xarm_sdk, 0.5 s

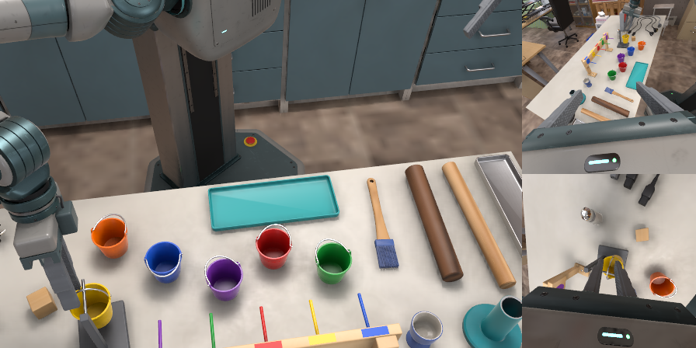R 381 -618 134, 25 -14 -96, -83 47 -29, 26. L 643 74 357, -6 -79 -61, -99 11 -4, 128. Camera 839 -663 881, -44 44 -79, 70 71 0
right.set_servo_cartesian([381.1, -618.4, 133.6, -163.1, -0.1, -119.3])
right.set_gripper_position(173)
left.set_servo_cartesian([642.9, 73.9, 357.4, -176.5, -52.4, -99.1])
left.set_gripper_position(850)

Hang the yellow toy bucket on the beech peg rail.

right.set_servo_cartesian([380.9, -617.9, 133.9, -163.0, -0.1, -119.3])
right.set_gripper_position(0)
left.set_servo_cartesian([643.0, 73.8, 357.2, -176.4, -52.4, -99.2])
